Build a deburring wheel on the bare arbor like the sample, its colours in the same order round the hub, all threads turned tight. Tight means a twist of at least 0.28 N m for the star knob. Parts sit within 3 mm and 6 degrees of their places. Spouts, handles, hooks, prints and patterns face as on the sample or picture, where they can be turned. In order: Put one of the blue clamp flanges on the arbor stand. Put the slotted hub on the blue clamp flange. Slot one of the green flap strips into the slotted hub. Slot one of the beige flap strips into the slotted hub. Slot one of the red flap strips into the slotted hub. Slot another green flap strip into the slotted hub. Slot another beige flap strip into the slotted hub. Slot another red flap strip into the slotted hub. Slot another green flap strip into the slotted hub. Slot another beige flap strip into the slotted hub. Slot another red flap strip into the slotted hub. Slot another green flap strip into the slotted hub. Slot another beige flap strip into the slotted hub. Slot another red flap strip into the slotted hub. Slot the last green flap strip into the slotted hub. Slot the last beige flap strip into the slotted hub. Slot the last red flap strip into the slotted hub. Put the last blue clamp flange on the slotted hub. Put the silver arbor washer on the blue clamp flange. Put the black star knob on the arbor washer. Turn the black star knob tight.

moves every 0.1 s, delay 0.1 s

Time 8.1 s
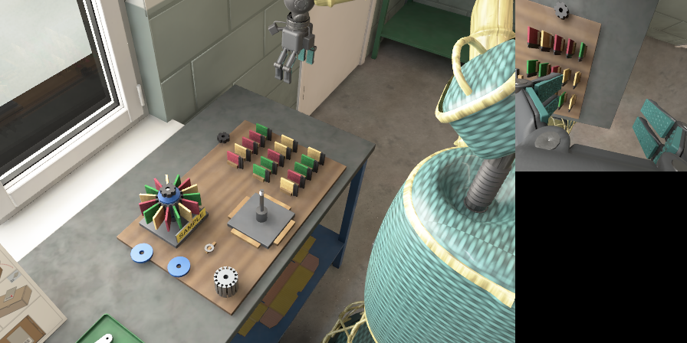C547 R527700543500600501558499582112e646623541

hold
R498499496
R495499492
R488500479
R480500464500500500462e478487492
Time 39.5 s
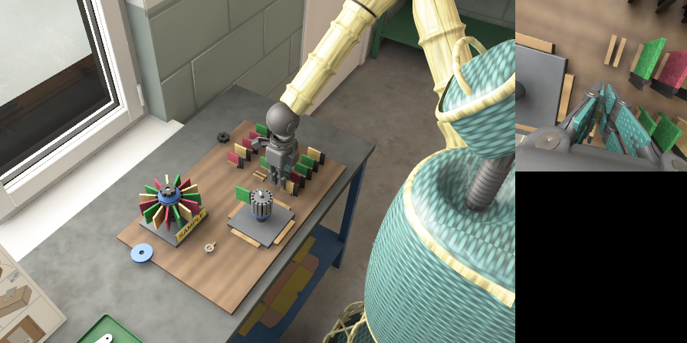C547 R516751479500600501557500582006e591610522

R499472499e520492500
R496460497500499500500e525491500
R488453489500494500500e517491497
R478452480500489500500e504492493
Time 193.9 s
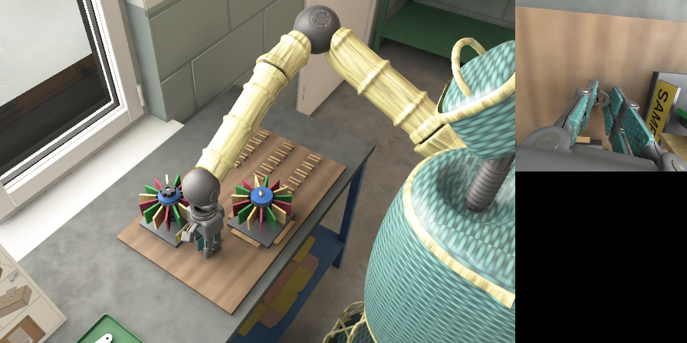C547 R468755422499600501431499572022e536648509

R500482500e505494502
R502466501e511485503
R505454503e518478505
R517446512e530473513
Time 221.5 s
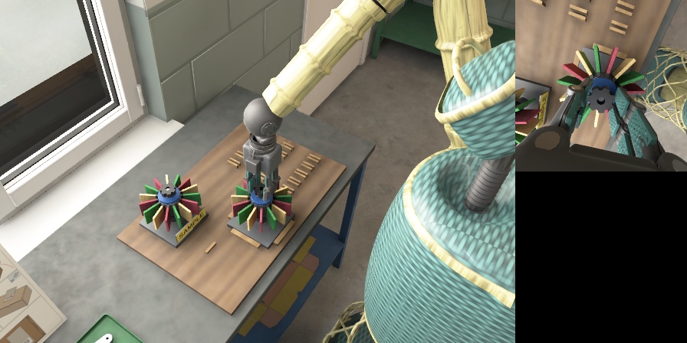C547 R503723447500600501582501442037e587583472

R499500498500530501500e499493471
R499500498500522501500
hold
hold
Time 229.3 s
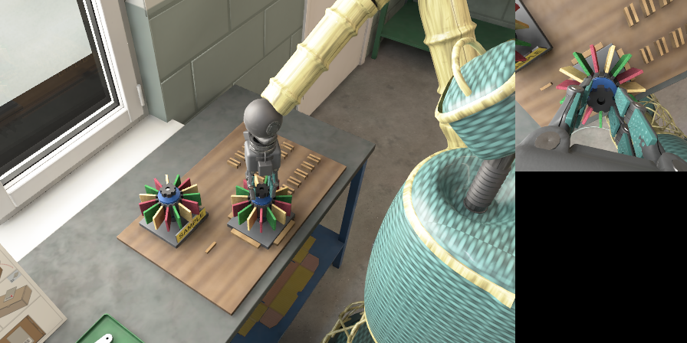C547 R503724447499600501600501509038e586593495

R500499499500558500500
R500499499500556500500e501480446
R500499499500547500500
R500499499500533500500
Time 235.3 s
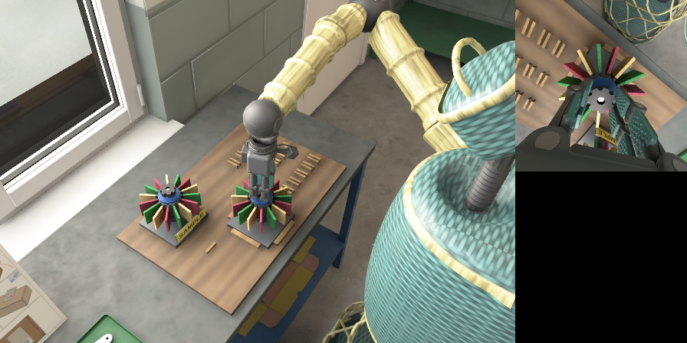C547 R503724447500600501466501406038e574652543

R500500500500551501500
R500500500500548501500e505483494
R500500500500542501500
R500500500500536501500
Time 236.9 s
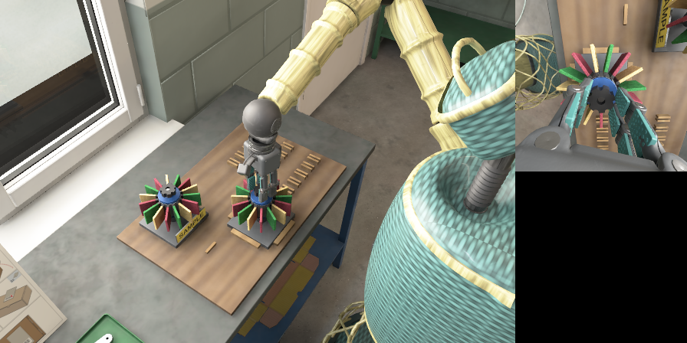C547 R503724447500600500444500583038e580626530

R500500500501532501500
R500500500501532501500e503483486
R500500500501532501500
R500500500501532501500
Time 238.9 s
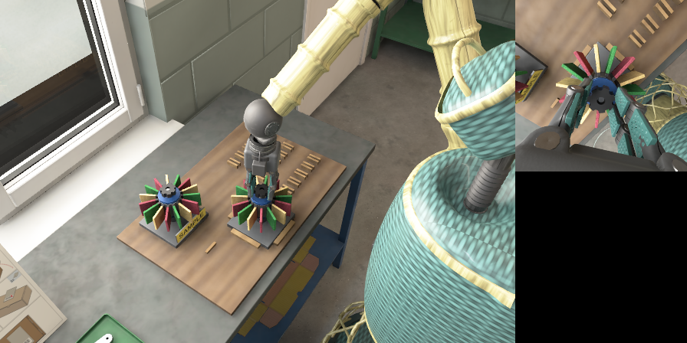C547 R503724447499600501597501476038e586589488

R500500500500532500500
R500500500500532500500e500489468
R500500500500527500500
R500500500500521500500e500494479
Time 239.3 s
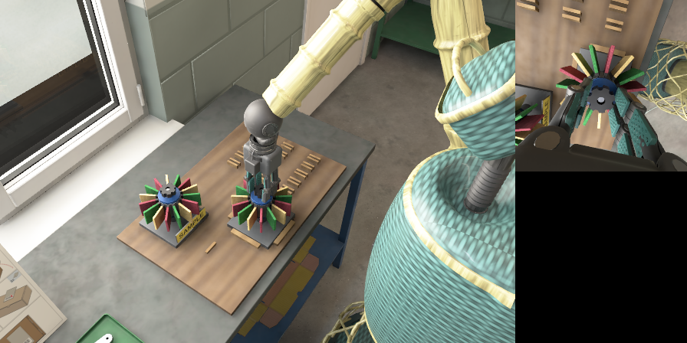C547 R503724447499600501575501434038e586584475

R500500500500513500500
hold
hold
R500499500500500500510
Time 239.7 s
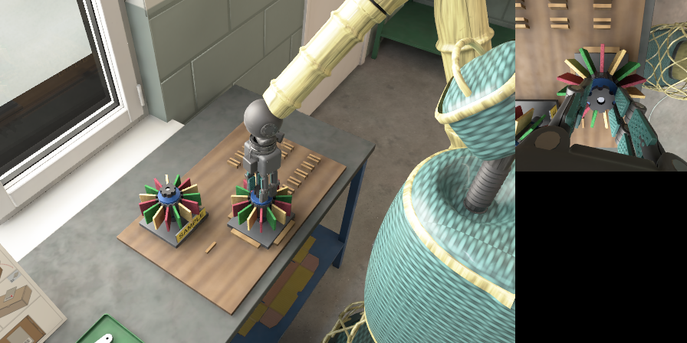C547 R503724447499600501564501423038e586582469

hold
hold
hold
R500501500500499500500
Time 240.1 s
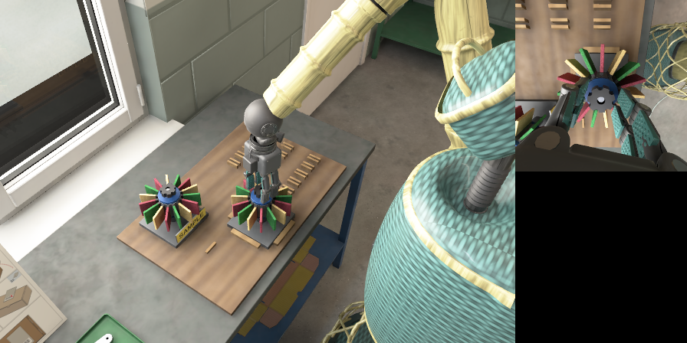C547 R503724447499600501564501423048e586582469

R500500499500488500500e499504513
R500500499500474500500
R500500501500460500500e499514540
R500501500501448500500e499521551
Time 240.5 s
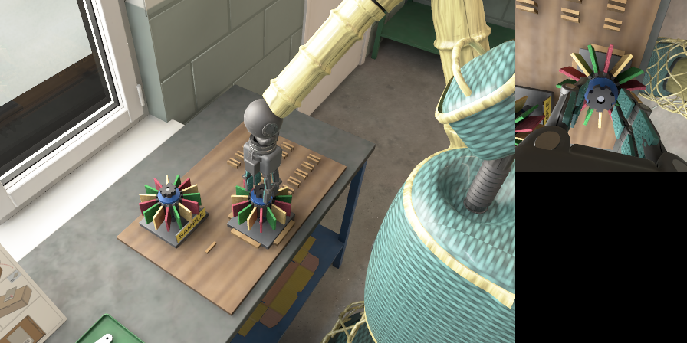C547 R503724447499600501582501442048e586583474

R500500500501443500500
R500500500500442499500e497528552
R500499499500442499500e496531552
R499501500500442500500
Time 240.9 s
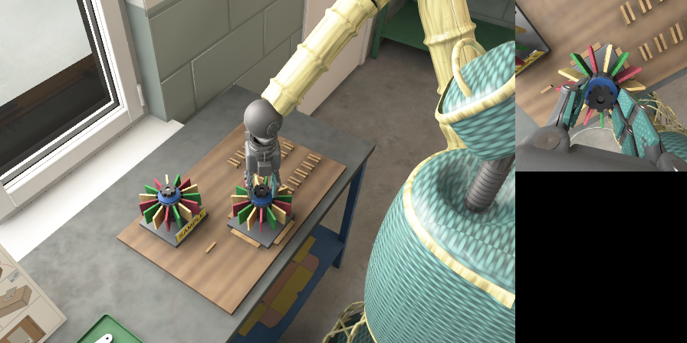C547 R503724447499600501597500523048e586593496

R500501500500442500500e495532542
R500500499500441500500e494533540
R500500500500442500500e494533536
R500500500501442500500e494532531
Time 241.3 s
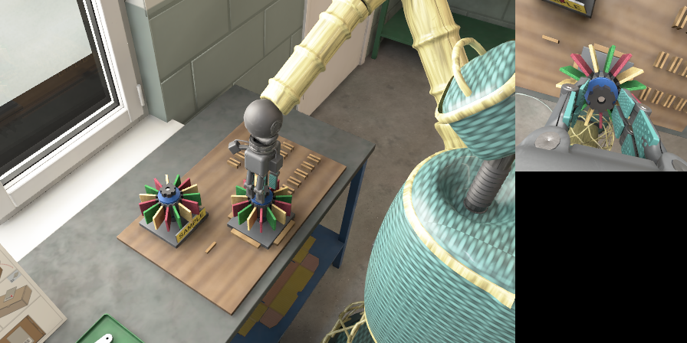C547 R503724447499600501545500589048e584607514

R500500500501449500500
R500500500500460499481e495522518
R500500499500476499500
hold
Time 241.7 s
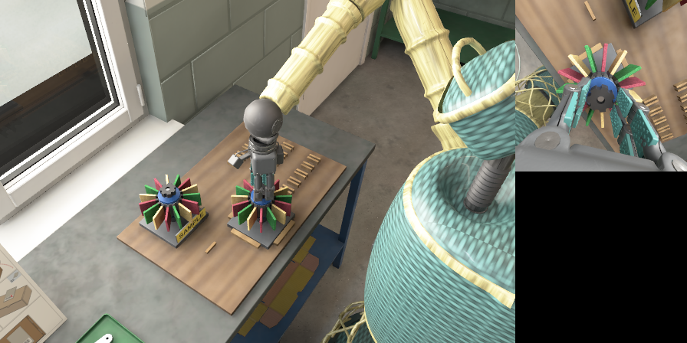C547 R503724447499600501479499598039e581619525

R500501500
hold
hold
R500501500500507500500
R500501500500515500500
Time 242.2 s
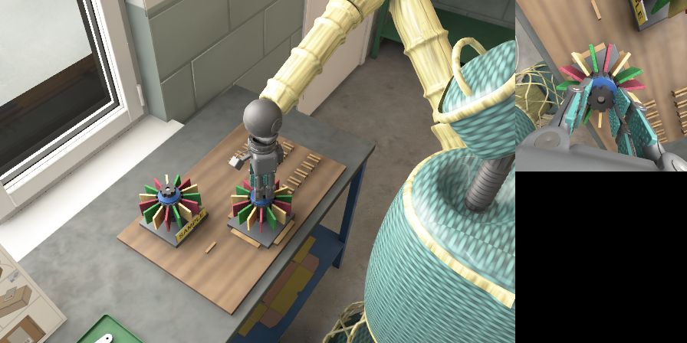C547 R503724447499600501475499597038e581620526

R500501500500524500500e502489490
R500501500500529500500
R500501500500532500500e503484486
R500501500500533500500
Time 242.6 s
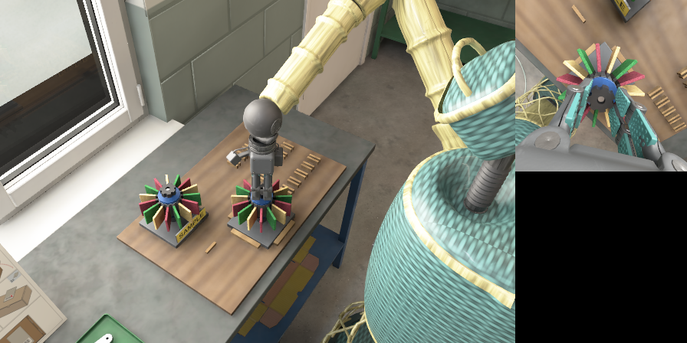C547 R503724447499600501506499600038e582615522

R500501500500532501500e503483484
R500501500500532501500
R500501500500532500500
R500501500500532500500e503483481
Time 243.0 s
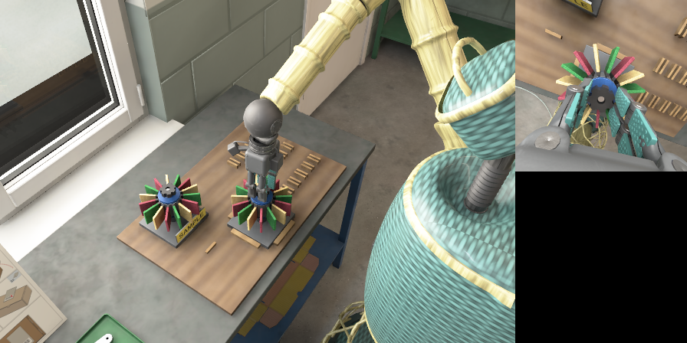C547 R503724447499600501552499586038e583608515

R500501500500532500500
R500501500500532500500e503484479
R500501500500531501500
R500501500500531501500e503483477
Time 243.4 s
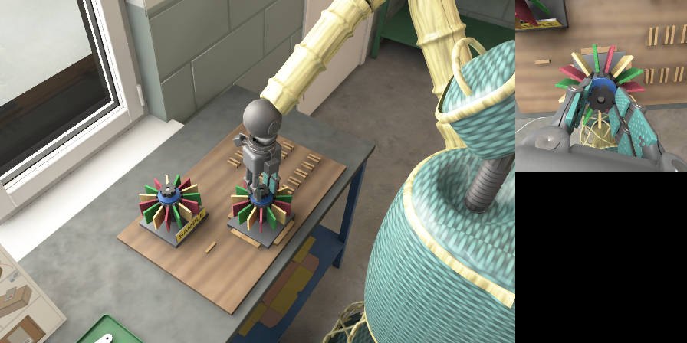C547 R503724447500600501585500552038e584600506

R500501500500532501500
R500501500500532501500
R500501500500532501500e503484473
R500501500500531501500
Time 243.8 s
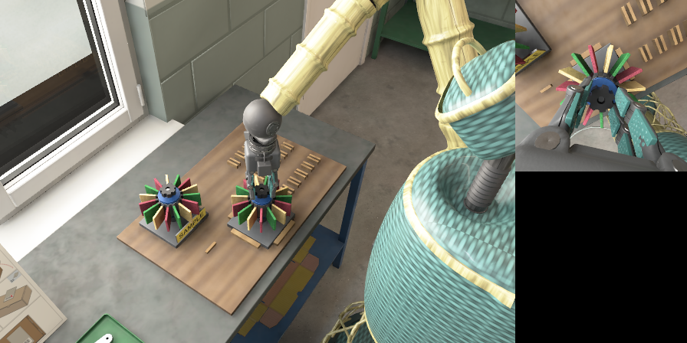C547 R503724447500600501600500508038e585593495

R500501500500531501500e502486472
R500501500500532501500
R500501500500532501500e501486469
R500501500500530501500
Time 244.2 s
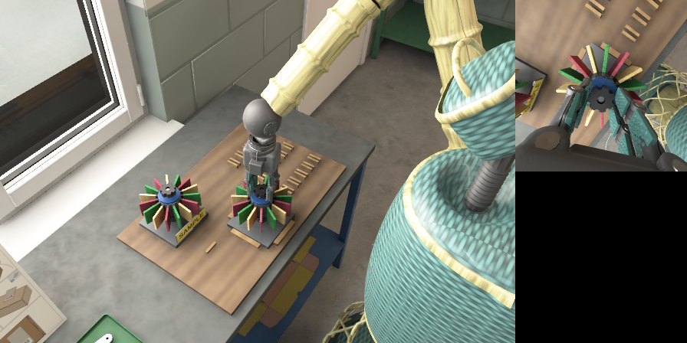C547 R503724447500600501592500462038e586587484

R500501500501525501500
R500501499501519501500e500493479
R500501500501510501500
hold
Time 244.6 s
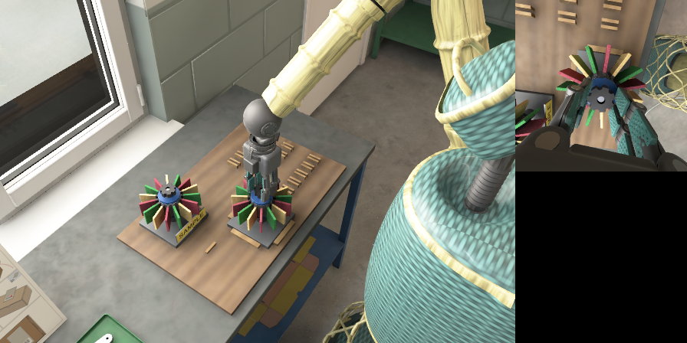C547 R503724447500600501572501430038e586583474

hold
R500501500501500501510
hold
hold
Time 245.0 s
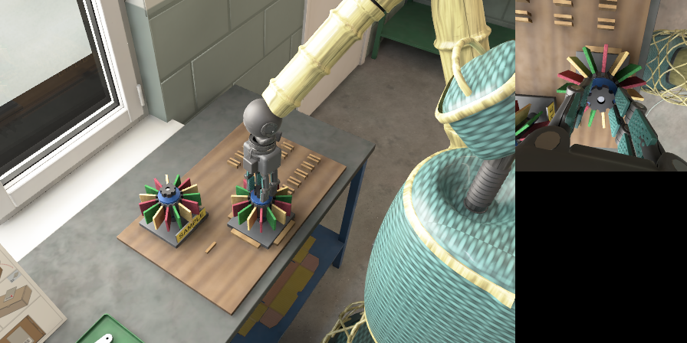C547 R503724447500600501569501428041e586583473

R500499499500499500500
R500499499500497500500
R500500500500486500500
R500500500500472500500
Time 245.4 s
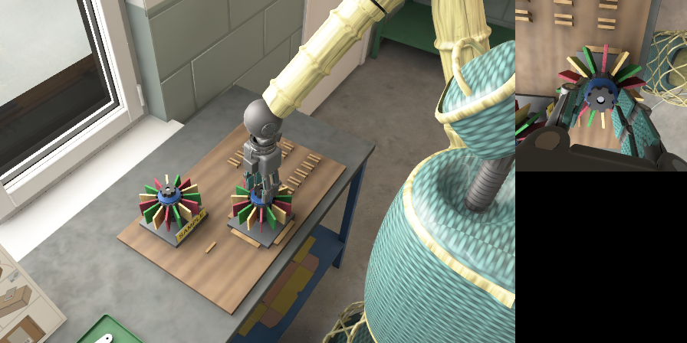C547 R503724447499600501570501429048e586583473

R500500500500456500500e500517542
R500500500500446500500e499524552
R500500501501443500500e497528554
R499500500501442500500
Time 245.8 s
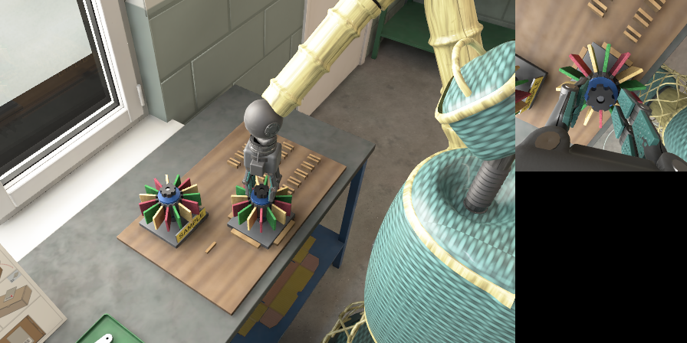C547 R503724447499600501598501481048e586590489

R500500499500442499500e495531547
R500500500500441499500e495533545
R500500501500441500500e495534541
R500500500500442500500e495533536
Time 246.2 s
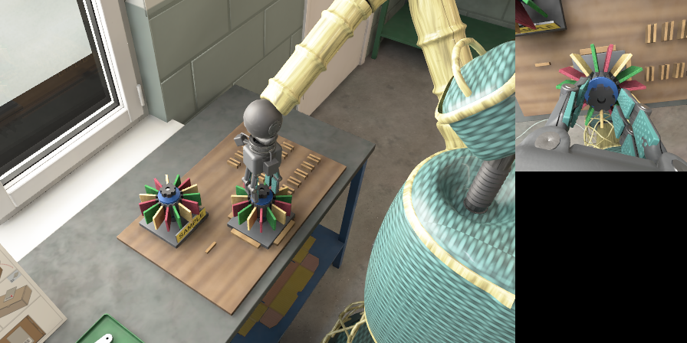C547 R503724447499600501578500563048e584603509

R500500499500442500500e494532532
R500500499500443500500e494531528
R500500500501452500500
R500500500501463499480e495520515
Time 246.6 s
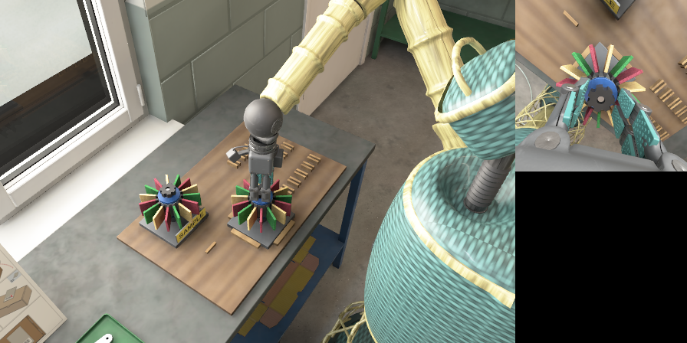C547 R503724447499600501503499600048e582616523

R500500499500479499500
hold
hold
hold
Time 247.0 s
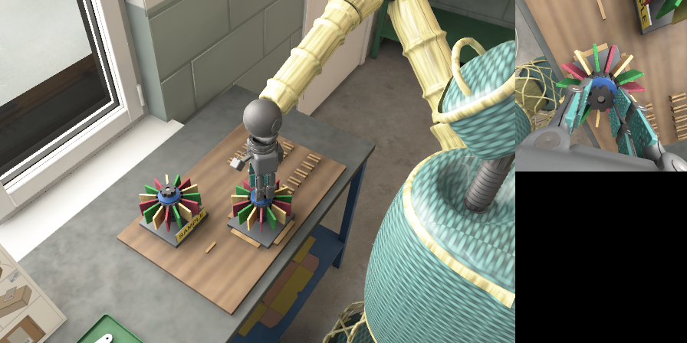C547 R503724447499600501468499595039e581622528

hold
R500501500500507500500
R500501500500515500500
R500501500500523500500e502489491
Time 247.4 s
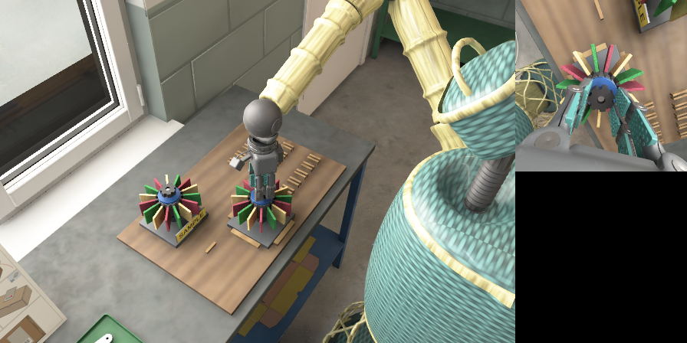C547 R503724447499600501475499597039e581621527

R500501500500529500500
R500501500500532501500e503484487
R500501500500533501500
R500501500500532500500
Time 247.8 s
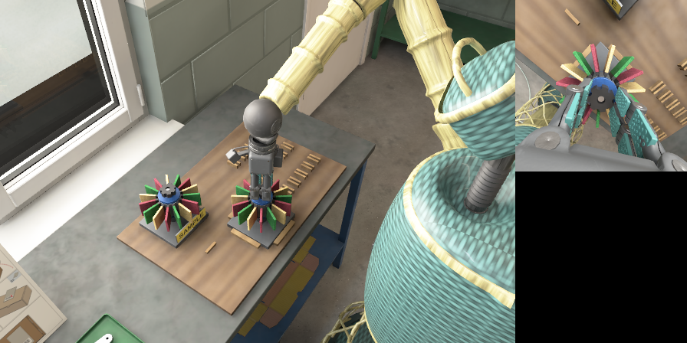C547 R503724447499600501517499599039e582615522

R500501500500532500500e504483484
R500501500500532501500
R500501500500532501500e503483482
R500501500500532501500
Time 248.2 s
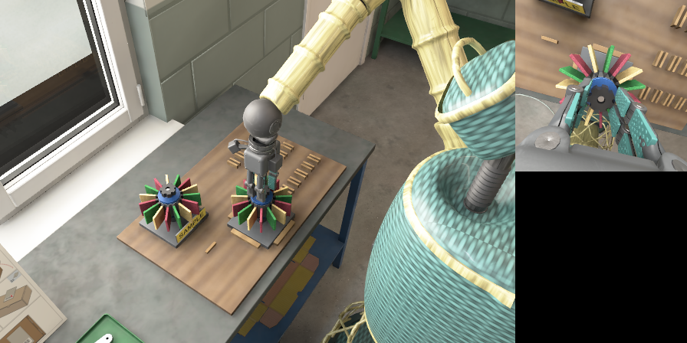C547 R503724447500600501560499580039e583608515

R500501500500532501500
R500501500500532501500e504483479
R500501500500531501500
R500501500500531501500
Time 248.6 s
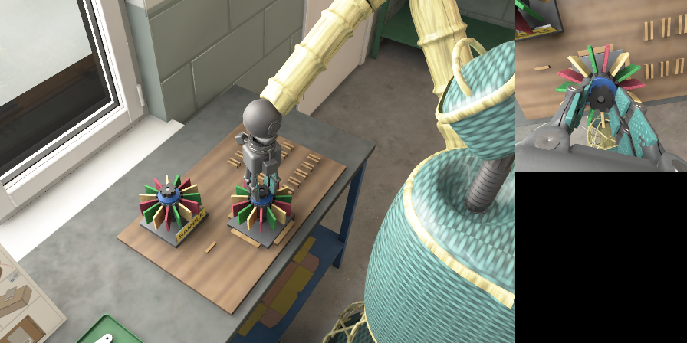C547 R503724447500600501590500544039e584600506

R500501500500532501500e503483475
R500501500500532501500
R500501500500531501500
R500500500500488500500e499506510
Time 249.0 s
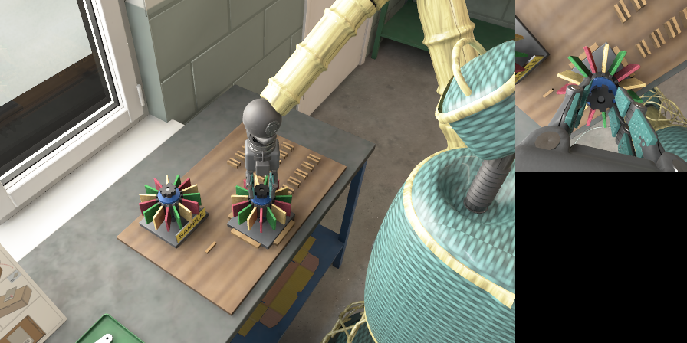C547 R503724447500600501600500499039e585594496

hold
hold
hold
hold
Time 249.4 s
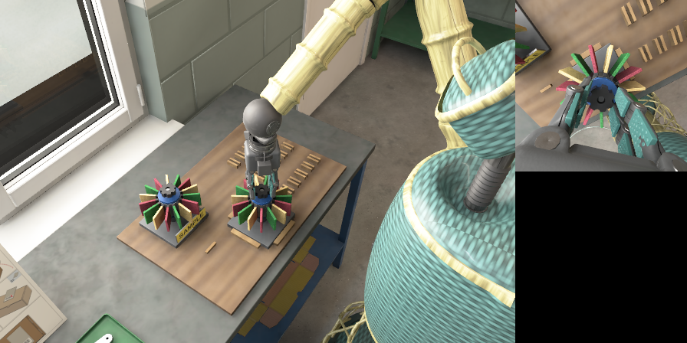C547 R503724447500600501599500514039e585595498

R500500500500502500500
R500500500500505500500
R500500500500507500500
R500500500500508500500
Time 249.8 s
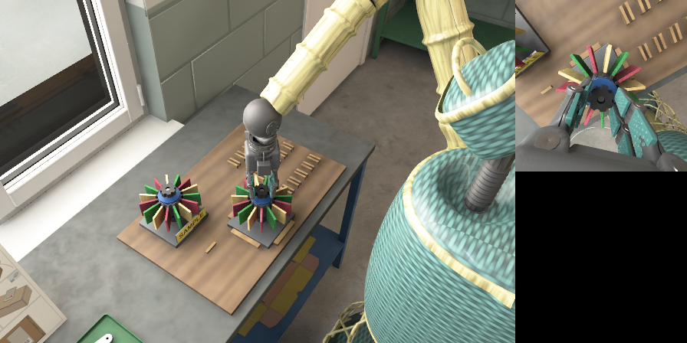C547 R503724447500600501600500510039e585594498

R500500500500509500500
R500500500500509500500e500497493
R500500500500510500500
R500500500500509500500
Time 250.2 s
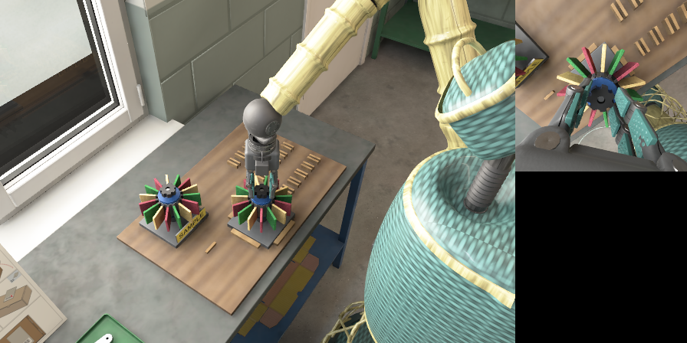C547 R503724447500600501600500498039e586593495

R500500500501507500500
R500500500501505500500
R500500500500504500500
R500500500500504500500
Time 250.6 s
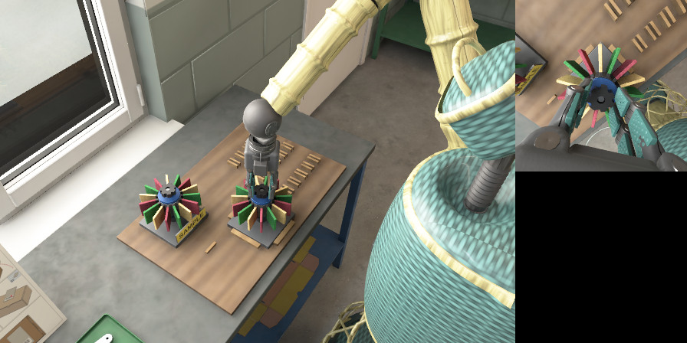C547 R503724447500600501600500491038e586591492

R500500500500504500500
Re499500500
R500500500500503500500
hold
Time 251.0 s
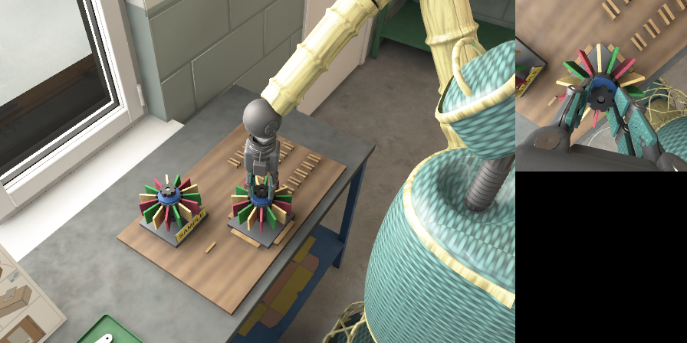C547 R503724447500600501599500488038e586591492

hold
R500500500500501500517
hold
hold
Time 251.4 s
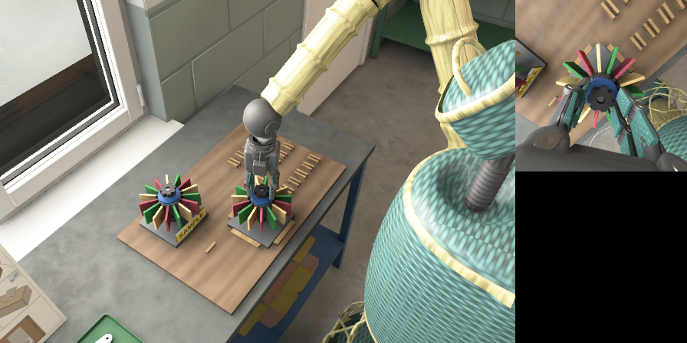C547 R503724447500600501599500487053e586591492

hold
hold
R500496500
R500491500500500500540
R500480500500500500540
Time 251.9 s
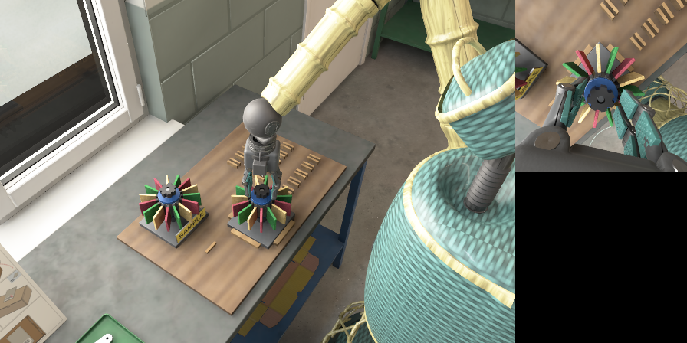C547 R503723447500600501599500486055e586591492

R499470500500500500540e518496503
R499463500500500500539e521495504
R500461500e521495503
R500461499e520494502
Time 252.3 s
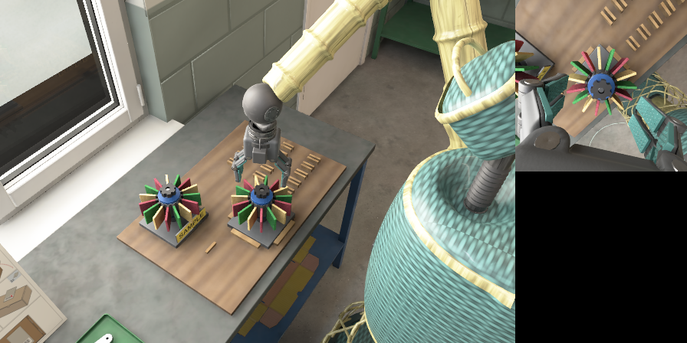C547 R503712447500600501599500486109e593589493

R500466499e516496500
R500476500e511497500
R500488500e505499500
R499495500e501500500
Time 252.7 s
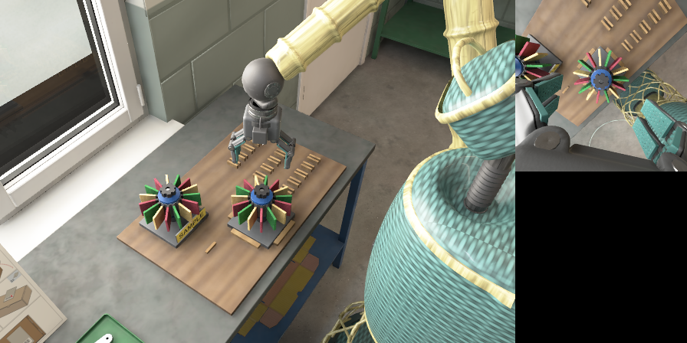C547 R503698447500600501599500486112e601587493

hold
hold
hold
R500501499500496500460
